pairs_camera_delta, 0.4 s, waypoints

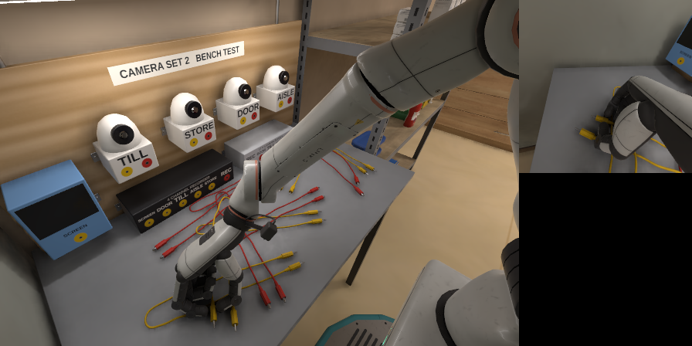R -97 291 511, 11 97 23, -97 15 -18, 4, tips 25 48 154, 25 85 156, 9 62 106, -14 57 94, -30 56 85. Base. Camera 1344, 0 -78 -63

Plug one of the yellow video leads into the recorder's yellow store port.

position x=+1 y=+3 z=+2 rotation rx=+0.2 ry=+0.3 rz=+0.7 grip=-4 thumb thumb_x=-1 thumb_y=+4 thumb_z=+1 index index_x=+1 index_y=-6 index_z=+1 middle middle_x=+0 middle_y=+0 middle_z=+0 ring ring_x=+0 ring_y=+0 ring_z=+0 little little_x=+0 little_y=+0 little_z=+0 | base forward=+0 left=+0 turn_left=+0.0
